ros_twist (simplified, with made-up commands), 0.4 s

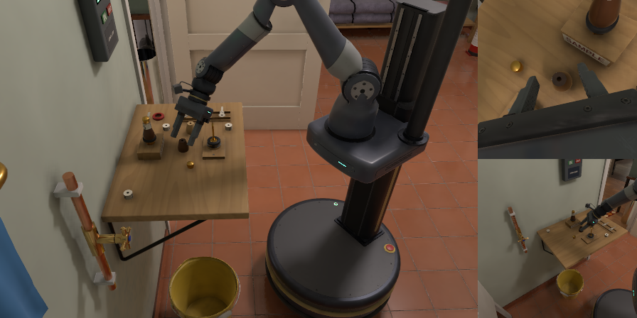R 542 -256 46, 61 19 -77, 30 -95 0, 62. Base. Camera 950 648 783, -43 -63 -65, -82 57 -1

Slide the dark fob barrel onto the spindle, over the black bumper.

twist: {linear: {x: 0.001, y: 0.000, z: -0.057}, angular: {x: 0.00, y: 0.00, z: 0.00}}
gripper: {position: 0.062}
cmd_vel: {linear: {x: 0.000, y: 0.000}, angular: {z: 0.000}}
